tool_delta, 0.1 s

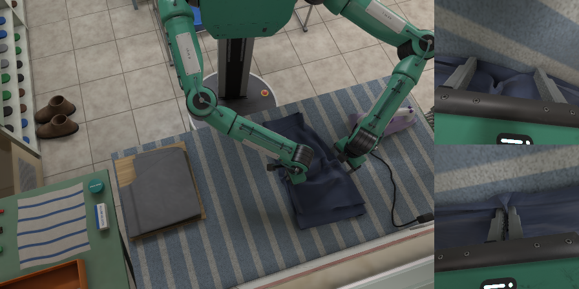R 267 1200 358, 0 100 0, -29 0 96, 7. L 479 1201 419, 0 100 -1, 52 0 -85, 94. Base. Camera 2037, -1 93 38, 100 1 0

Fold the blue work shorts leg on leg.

R500500505500500500498 L500500504 B500500500
